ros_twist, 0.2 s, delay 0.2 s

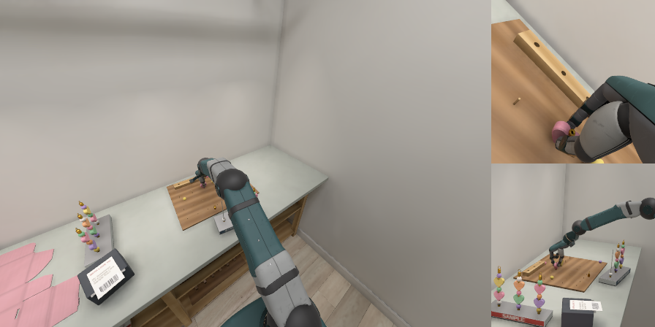R 804 47 45, 1 -7 -100, 99 14 0, 2, tips 15 34 124, 16 57 126, 7 43 67. Base. Camera 20 135 717, 74 -35 -57, -43 -90 0

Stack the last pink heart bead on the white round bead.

twist: {linear: {x: -0.126, y: -0.014, z: 0.115}, angular: {x: 0.00, y: 0.00, z: 0.00}}
gripper: {position: 0.000}
thumb: {thumb_x: 0.000, thumb_y: 0.000, thumb_z: 0.000}
index: {index_x: 0.000, index_y: 0.000, index_z: 0.000}
middle: {middle_x: 0.000, middle_y: 0.000, middle_z: 0.000}
cmd_vel: {linear: {x: 0.000, y: 0.000}, angular: {z: 0.00}}
